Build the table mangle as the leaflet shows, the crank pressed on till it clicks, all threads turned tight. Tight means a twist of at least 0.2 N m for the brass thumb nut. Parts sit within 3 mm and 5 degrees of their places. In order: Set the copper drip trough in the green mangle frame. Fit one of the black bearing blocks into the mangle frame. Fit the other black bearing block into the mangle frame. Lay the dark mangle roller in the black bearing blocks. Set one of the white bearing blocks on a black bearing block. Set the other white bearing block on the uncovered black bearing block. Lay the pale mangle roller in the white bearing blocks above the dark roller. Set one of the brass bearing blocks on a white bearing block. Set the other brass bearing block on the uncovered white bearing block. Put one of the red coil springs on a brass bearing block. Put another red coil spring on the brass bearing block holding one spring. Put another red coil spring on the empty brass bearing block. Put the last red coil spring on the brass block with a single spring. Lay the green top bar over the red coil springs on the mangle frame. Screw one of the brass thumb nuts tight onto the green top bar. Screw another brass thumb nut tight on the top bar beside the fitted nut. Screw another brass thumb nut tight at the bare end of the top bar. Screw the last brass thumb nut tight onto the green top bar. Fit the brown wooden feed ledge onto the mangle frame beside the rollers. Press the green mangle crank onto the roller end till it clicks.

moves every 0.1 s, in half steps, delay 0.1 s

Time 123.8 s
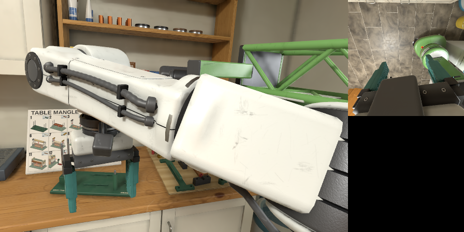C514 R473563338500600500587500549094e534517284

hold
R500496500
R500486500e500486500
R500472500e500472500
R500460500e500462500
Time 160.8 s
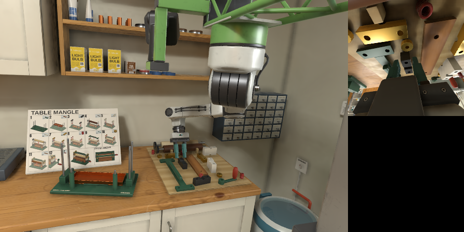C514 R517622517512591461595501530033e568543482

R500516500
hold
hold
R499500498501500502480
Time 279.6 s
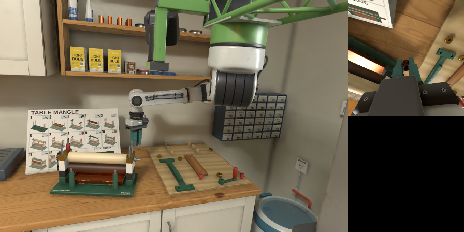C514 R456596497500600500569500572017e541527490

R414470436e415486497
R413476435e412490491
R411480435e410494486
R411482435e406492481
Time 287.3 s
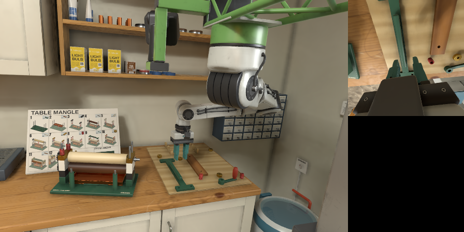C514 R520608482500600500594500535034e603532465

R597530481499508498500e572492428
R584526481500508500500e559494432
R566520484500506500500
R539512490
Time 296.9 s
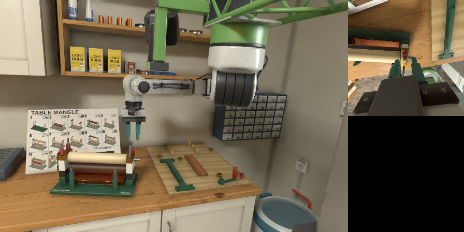C514 R464577469500600500596500527028e548520491

R572484516500514500500
R588510521500516500500
R597524525499518498500
R602532527499520498500e609516467
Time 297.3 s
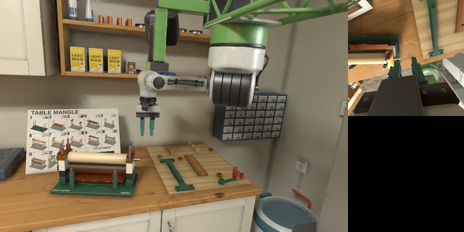C514 R482577473500600500599500516028e567520487

R605532529500520500506e612512457
R605530529500518500500
R603530529500518500500
R601528530500518500500
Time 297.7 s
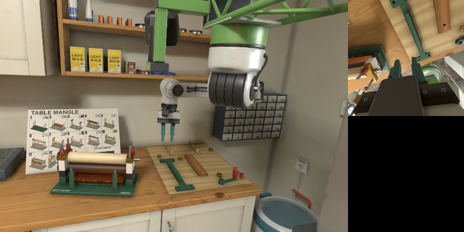C514 R504584480500600500600500502028e590524477

R604528527499518498500e592508432
R605528522499518498500e587504428
R605528520500518500500e579502424
R605528516500518500500
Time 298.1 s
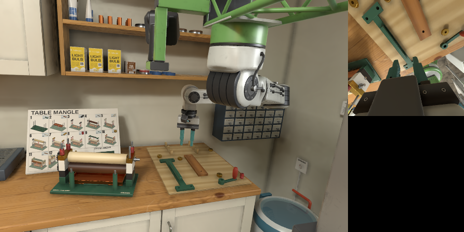C514 R526590485499600500599501488034e609525461

R608528511501516498500
R609528507502516499500
R608528505500518500500e555500412
R607528501500518500500e547496415
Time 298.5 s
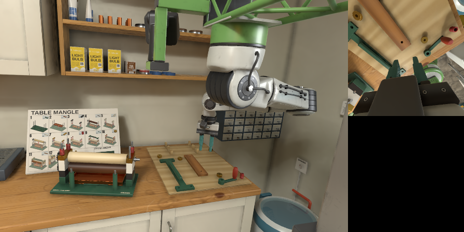C514 R549596487500600500597500476034e622526442

R606528497499518498500e543498414
R607528494500520500500e533500417
R607530494500520500500e528498420
R601532496502518499500
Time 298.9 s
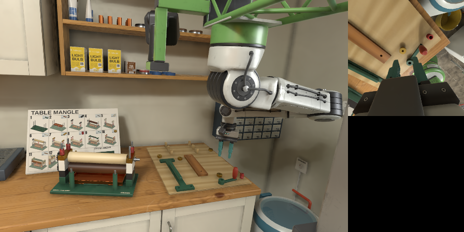C514 R569602486499600500593501464034e629526429

R593534497499516498500
R575532498499514498500
R554530500500510500500
R530518501
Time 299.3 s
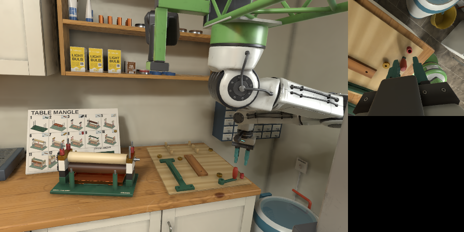C514 R588610485500600500588500453034e632528415

hold
hold
hold
hold
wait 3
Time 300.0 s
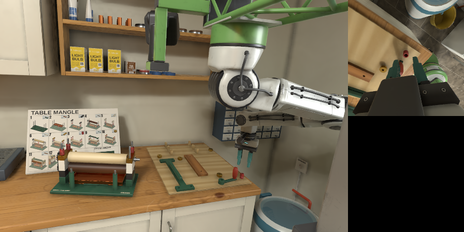C514 R590610486500600500588500453034e632529414

R498504499
R498510499500502500500
R500520500
R500530500
R499538498
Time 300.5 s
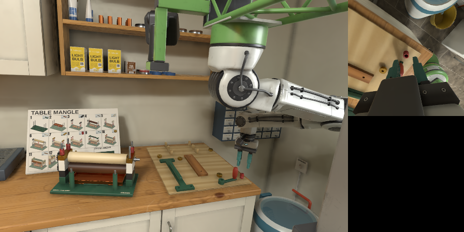C514 R590613486500600500588500452034e632530414

R500542500e494520506
R499542498
R500536500
R500530500
